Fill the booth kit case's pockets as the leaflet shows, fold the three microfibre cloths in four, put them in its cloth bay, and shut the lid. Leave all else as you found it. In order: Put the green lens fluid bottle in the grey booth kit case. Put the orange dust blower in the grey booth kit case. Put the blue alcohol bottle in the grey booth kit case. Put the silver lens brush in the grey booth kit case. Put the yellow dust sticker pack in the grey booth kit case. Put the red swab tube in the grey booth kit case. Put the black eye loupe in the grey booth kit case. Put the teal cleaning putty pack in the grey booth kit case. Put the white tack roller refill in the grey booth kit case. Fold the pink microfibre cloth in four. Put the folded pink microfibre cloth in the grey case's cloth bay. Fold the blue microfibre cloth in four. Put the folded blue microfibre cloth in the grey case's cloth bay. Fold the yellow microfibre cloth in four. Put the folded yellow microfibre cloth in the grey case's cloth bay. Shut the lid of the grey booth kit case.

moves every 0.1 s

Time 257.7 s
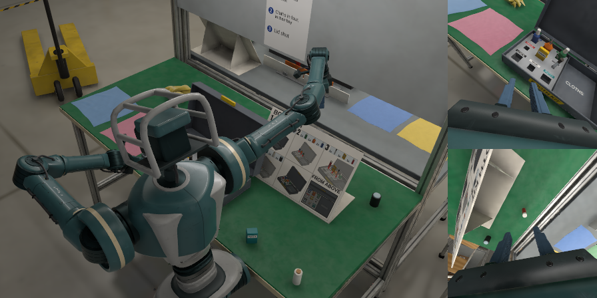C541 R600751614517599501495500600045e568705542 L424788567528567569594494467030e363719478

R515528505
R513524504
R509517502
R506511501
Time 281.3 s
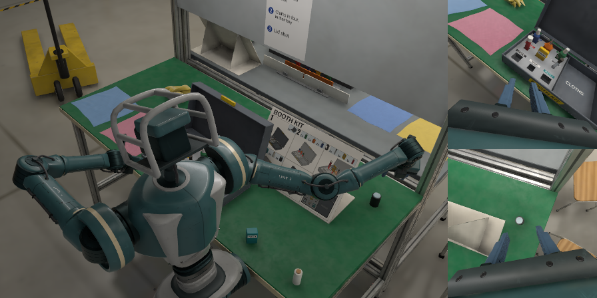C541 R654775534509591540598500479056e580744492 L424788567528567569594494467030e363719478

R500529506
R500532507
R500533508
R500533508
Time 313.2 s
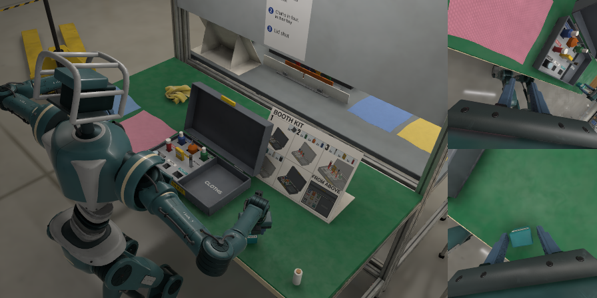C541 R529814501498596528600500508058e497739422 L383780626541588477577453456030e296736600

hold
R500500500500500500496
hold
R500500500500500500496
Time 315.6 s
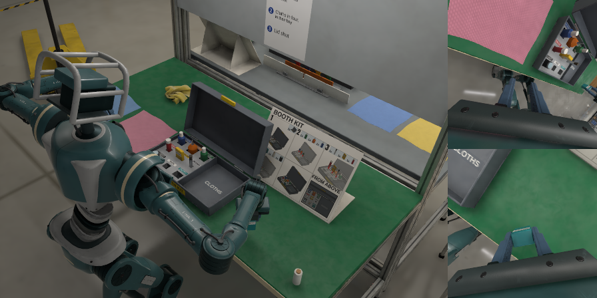C541 R525801509498596528600499508039e499737424 L383780626541588477577453456030e296736600

R480488535500503500500
R479492535500505501500
R479495533500508501500
R479497531501510500500
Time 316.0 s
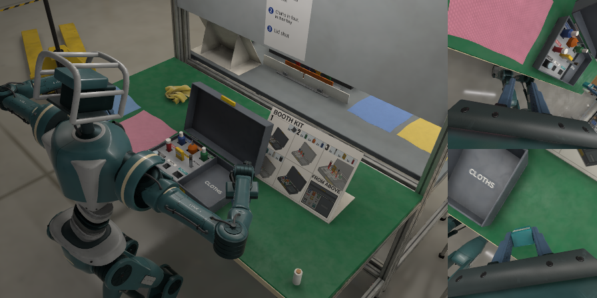C541 R518797521499596527600500502039e508734434 L383780626541588477577453456030e296736600

R479499530501511500500
R480500529500511500500
R480500530500511501500
R479500529500512501500e518487539
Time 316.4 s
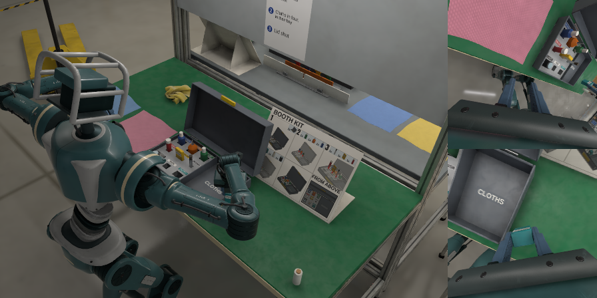C541 R509797533504596527599499487039e516730447 L383780626541588477577453456030e296736600

R477500529500512500500
R475499528500512500500
R472500528500513500500
R471500527500514500500
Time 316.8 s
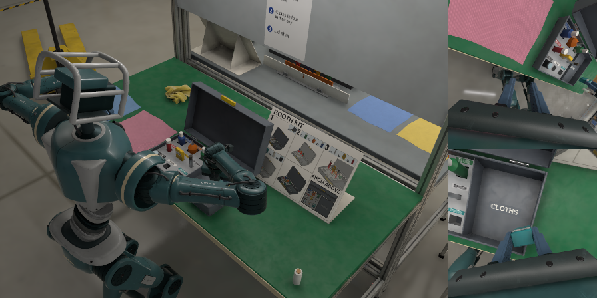C541 R499797545509596526595500470039e522725466 L383780626541588477577453456030e296736600

R469500528501513501500
R469500528500513501500e502494555
R469500527500513500500e497494558
R469500526500513500500e493496556
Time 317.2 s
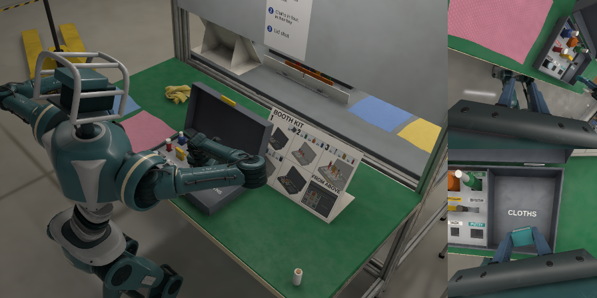C541 R485797558514596524587499450039e523723490 L383780626541588477577453456030e296736600

R469500525500512501500
R470500524500510501500
R469501523500509500500
R469501521500508500500
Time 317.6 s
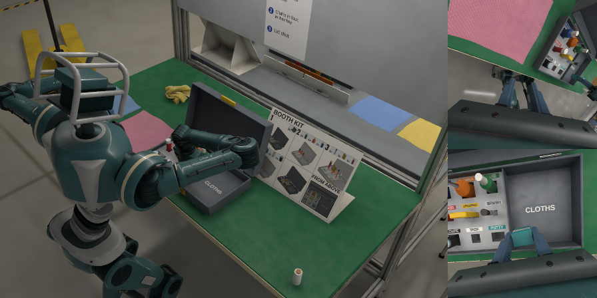C541 R472797568518596521578500437039e518724510 L383780626541588477577453456030e296736600

R470501520500507500500
R473502518500506500500e482502534
R476504516500505500500e483501529
R482505512500504500500
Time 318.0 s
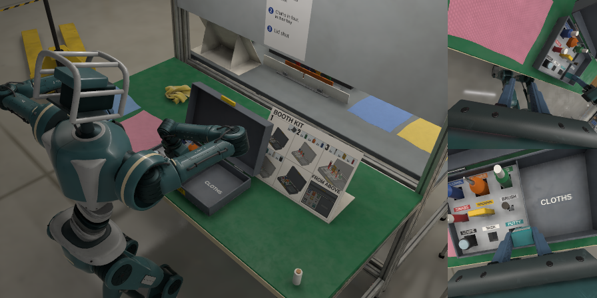C541 R461798576520596519572499430039e510725525 L383780626541588477577453456030e296735600

R488507508
R493508505
R496510503
R498509503
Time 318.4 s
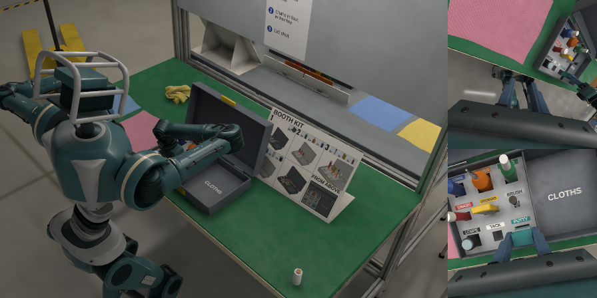C541 R457801579520596519570499429039e507727530 L383780626541588477577453456030e296735600

R498507503
R498505502
R499503501
hold
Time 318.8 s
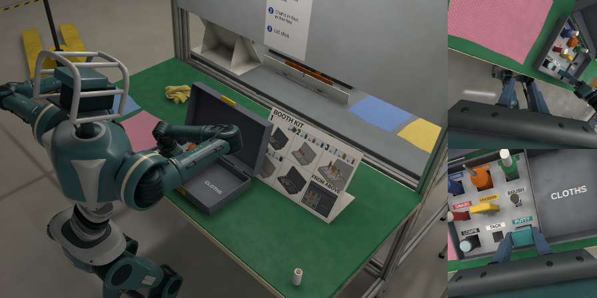C541 R457804580520596519570499429039e506729531 L383780626541588477577453456030e296735600

hold
hold
R500501500
R500502500
R500503500
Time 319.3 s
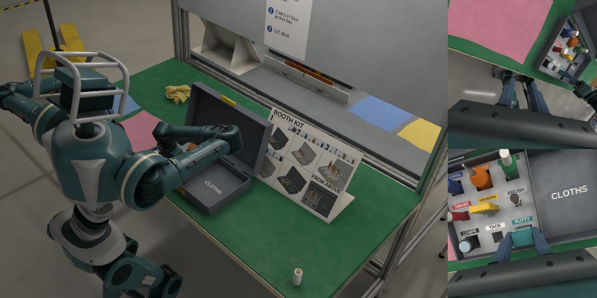C541 R457804580520596519570499429039e506729531 L383780626541588477577453456030e296735600

R500502500
hold
hold
R500501499
hold
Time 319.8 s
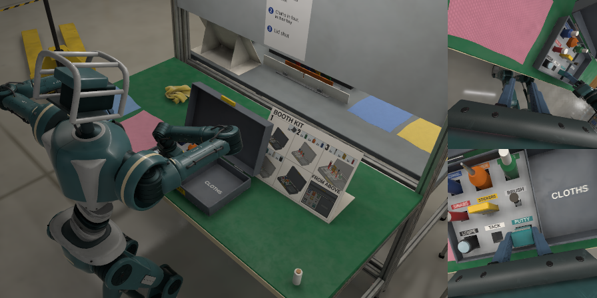C541 R457805579520596519570499429039e506730531 L383780626541588477577453456030e296735600

R501502499
R500502499
R500503499
R500504499
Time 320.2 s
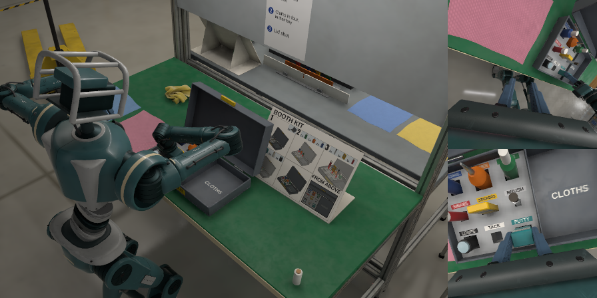C541 R457805579520596520570500429039e506730531 L383780626541588477577453456030e296735600

R500506500
hold
R500507500
hold
hold
